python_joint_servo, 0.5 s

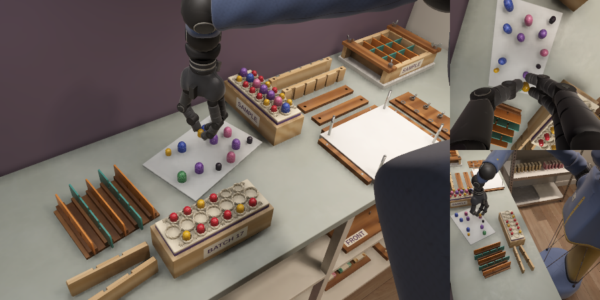R joints 123 5 -119 88 -65 32 -58, 791 112 153, 1 0 -100, -63 -77 -1, 6, tips 0 -15 177, 15 9 177, -15 18 179. Torso joints 594. Camera -24 235 866, 70 -16 -69, -18 -98 4
arm.servo_j([2.140, 0.082, -2.071, 1.541, -1.136, 0.564, -1.013])
arm.gripper.move(0.006)
arm.move_thumb(0.000, -0.015, 0.177)
arm.move_index(0.015, 0.009, 0.177)
arm.move_middle(-0.015, 0.018, 0.179)
torso.move(0.594)

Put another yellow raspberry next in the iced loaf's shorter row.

arm.servo_j([2.183, 0.202, -1.969, 1.880, -1.136, 0.491, -0.791])
arm.gripper.move(0.002)
arm.move_thumb(0.000, -0.013, 0.176)
arm.move_index(0.015, 0.010, 0.178)
arm.move_middle(-0.015, 0.014, 0.177)
